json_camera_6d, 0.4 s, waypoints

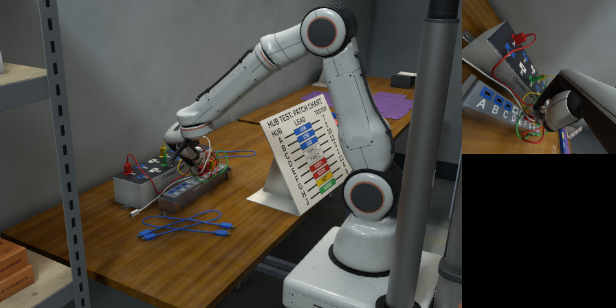R -116 25 1558, 31 58 75, -69 -41 60, 0, tips 11 53 175, 25 74 177, 9 64 89, -14 61 80, -31 59 72. Base. Camera 1560, 1 -93 -36
{"arm": {"position": [-0.116, 0.025, 1.558], "rotation": [-0.658, 0.702, -0.274, -0.687, -0.411, 0.599], "gripper": 0.000, "thumb": [0.011, 0.053, 0.175], "index": [0.025, 0.074, 0.177], "middle": [0.009, 0.064, 0.089], "ring": [-0.014, 0.061, 0.080], "little": [-0.031, 0.059, 0.072]}, "base": [0.000, 0.000, 0.000]}

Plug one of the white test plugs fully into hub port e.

{"arm": {"position": [-0.118, 0.027, 1.554], "rotation": [-0.659, 0.697, -0.281, -0.688, -0.409, 0.600], "gripper": 0.000, "thumb": [0.016, 0.063, 0.172], "index": [0.025, 0.065, 0.173], "middle": [0.009, 0.064, 0.090], "ring": [-0.015, 0.061, 0.080], "little": [-0.030, 0.059, 0.073]}, "base": [0.000, 0.000, 0.000]}
